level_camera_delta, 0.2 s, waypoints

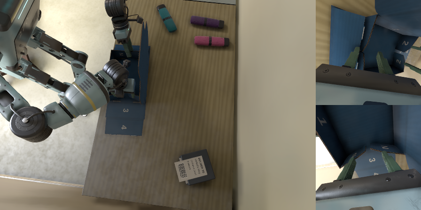R -149 907 349, -1 100 -1, 100 1 -8, 70. L -134 916 571, 19 86 -48, -6 -47 -88, 46. Base. Camera 986, 0 95 31, 100 0 0

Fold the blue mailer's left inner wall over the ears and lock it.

R498514499499500502501 L503504498516496489497 B500500500
